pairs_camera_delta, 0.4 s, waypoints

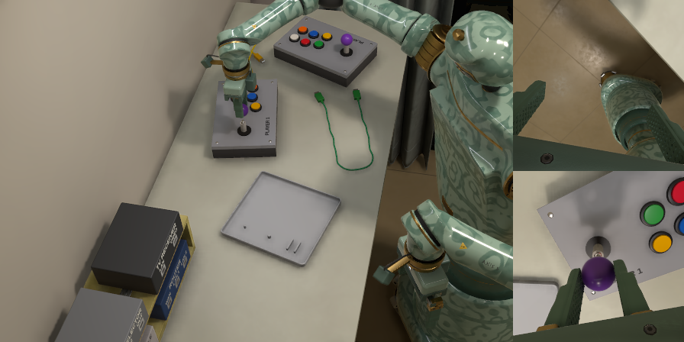R -40 -167 1867, 8 66 75, 22 -74 63, 33. L 298 229 1310, 8 66 75, -26 -71 65, 110. Base. Camera 1426, -8 -66 -75

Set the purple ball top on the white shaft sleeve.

R: position x=+2 y=+16 z=+18 rotation rx=+0.0 ry=-0.1 rz=+0.0 grip=-10 | L: position x=+0 y=+0 z=+0
